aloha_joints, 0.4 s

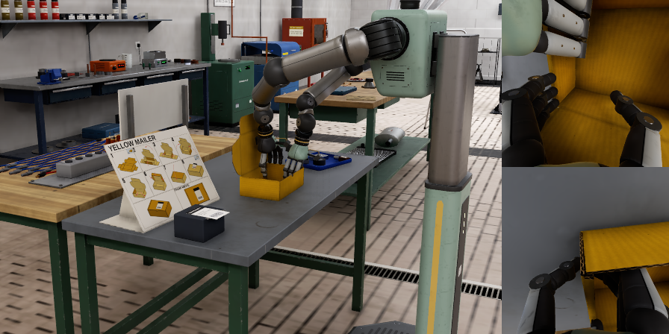R joints 70 27 -110 88 -51 -25 54, 510 -111 23, 18 6 -98, -5 100 6, 10, tips 0 -12 141, 23 15 145, 0 16 145, -23 16 145. L joints 73 7 -104 60 -51 2 56, 586 -48 75, 4 -32 -94, -4 94 -33, 82, tips 0 49 145, 23 -52 146, 0 -51 146, -23 -50 146. Torso joints 876. Base. Camera -502 2035 661, 48 -85 -24, -87 -49 0
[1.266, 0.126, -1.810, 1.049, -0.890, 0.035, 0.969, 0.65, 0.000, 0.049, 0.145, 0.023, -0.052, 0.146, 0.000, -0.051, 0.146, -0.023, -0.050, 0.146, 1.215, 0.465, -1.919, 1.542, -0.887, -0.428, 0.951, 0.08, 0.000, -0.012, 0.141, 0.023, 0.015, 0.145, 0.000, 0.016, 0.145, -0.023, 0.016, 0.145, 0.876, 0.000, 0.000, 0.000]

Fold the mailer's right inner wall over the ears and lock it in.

[1.260, 0.083, -1.835, 0.996, -0.915, 0.018, 0.982, 0.52, 0.000, 0.049, 0.145, 0.023, -0.038, 0.147, 0.000, -0.039, 0.148, -0.023, -0.041, 0.147, 1.215, 0.465, -1.918, 1.538, -0.887, -0.423, 0.948, 0.12, 0.000, -0.016, 0.144, 0.023, 0.016, 0.145, 0.000, 0.016, 0.146, -0.023, 0.017, 0.146, 0.875, 0.000, 0.000, 0.000]
